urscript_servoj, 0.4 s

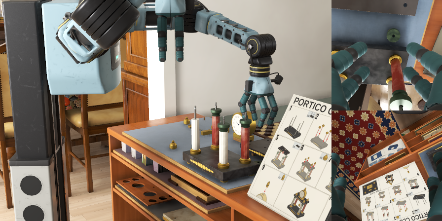R joints 127 73 -83 136 130 -109 -19, 269 -232 424, 0 0 -100, 0 100 0, 112, tips 19 -66 131, 19 66 131, -19 66 131, -19 -66 131. L joints 90 30 -103 83 -87 77 -3, 520 128 162, -2 0 -100, 56 -83 -1, 48, tips 18 32 131, 19 -32 131, -19 -32 131, -19 31 131. Torso joints 752. Base. Camera 276 -1463 603, -2 97 -25, 100 1 -2
servoj([2.2195, 1.2714, -1.4553, 2.3798, 2.2633, -1.9090, -0.3283]) # right
rq_move(0) # right
set_thumb([0.019, -0.066, 0.131]) # right
set_index([0.019, 0.066, 0.131]) # right
set_middle([-0.019, 0.066, 0.131]) # right
set_ring([-0.019, -0.066, 0.131]) # right
servoj([1.5699, 0.5197, -1.8060, 1.4507, -1.5266, 1.3470, -0.0469]) # left
rq_move(146) # left
set_thumb([0.018, 0.032, 0.131]) # left
set_index([0.019, -0.032, 0.131]) # left
set_middle([-0.019, -0.032, 0.131]) # left
set_ring([-0.019, 0.031, 0.131]) # left
set_torso([0.752])
set_base([0.000, 0.000, 0.0000])

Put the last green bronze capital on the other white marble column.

servoj([2.2194, 1.2729, -1.4551, 2.3802, 2.2645, -1.9085, -0.3288]) # right
servoj([1.4199, 0.3954, -1.8460, 1.2323, -1.5983, 1.2121, -0.1716]) # left
rq_move(145) # left
set_index([0.019, -0.033, 0.131]) # left
set_ring([-0.019, 0.032, 0.131]) # left
set_base([0.000, 0.000, -0.0002])
